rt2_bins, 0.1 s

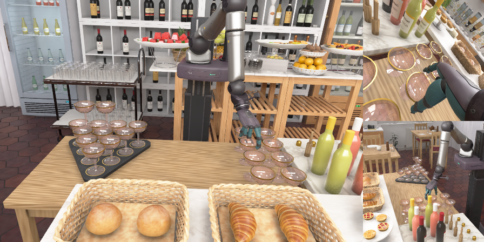R 444 287 115, 0 0 -100, 80 60 0, 96, tips 15 -12 123, 21 102 125, 7 106 125, -10 40 66, -21 39 59. Base. Camera 1530 151 639, -91 -14 -39, -17 98 4

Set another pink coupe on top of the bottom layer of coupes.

0 128 128 125 128 128 128 0 128 128 128 128 128 128 128 128 128 128 128 128 128 128 128 128 128 128
